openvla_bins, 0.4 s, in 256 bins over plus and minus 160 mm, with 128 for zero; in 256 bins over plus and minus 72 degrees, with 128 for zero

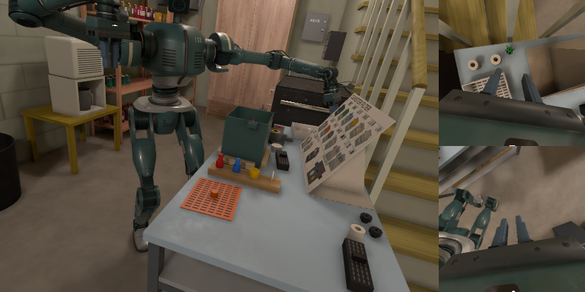R -325 -246 767, -13 91 39, -52 27 -81, 18. L 554 -136 1232, 20 96 18, -62 27 -74, 44. Base. Camera 433, 13 -91 -39

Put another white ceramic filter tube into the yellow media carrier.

128 128 128 128 128 128 42 164 172 164 124 116 121 102 128 128 128
